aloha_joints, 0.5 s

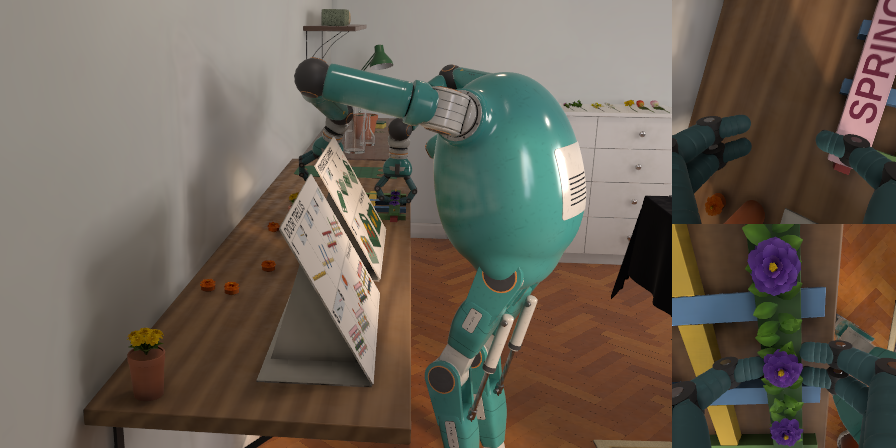R joints 99 52 -101 120 -99 62 60, 373 -111 16, 2 2 -100, -87 -49 -3, 27, tips 0 -23 129, 12 20 130, -12 20 130. L joints 108 59 -100 115 -111 56 -50, 511 114 113, 43 -11 -90, -69 -68 -24, 55, tips 0 36 134, 12 -36 135, -12 -36 136. Torso joints 468. Base. Camera -796 1867 582, 56 -79 -27, -82 -58 1
[1.881, 1.033, -1.744, 2.011, -1.943, 0.978, -0.868, 0.44, 0.000, 0.036, 0.134, 0.012, -0.036, 0.135, -0.012, -0.036, 0.136, 1.730, 0.914, -1.764, 2.087, -1.729, 1.085, 1.044, 0.21, 0.000, -0.023, 0.129, 0.012, 0.020, 0.130, -0.012, 0.020, 0.130, 0.468, 0.000, 0.000, 0.000]

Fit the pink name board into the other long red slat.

[1.881, 1.033, -1.744, 2.011, -1.943, 0.978, -0.868, 0.46, 0.000, 0.039, 0.137, 0.012, -0.038, 0.137, -0.012, -0.038, 0.138, 1.720, 0.909, -1.768, 2.083, -1.741, 1.081, 1.047, 0.10, 0.000, -0.018, 0.126, 0.012, 0.016, 0.129, -0.012, 0.016, 0.127, 0.468, 0.000, 0.000, 0.000]
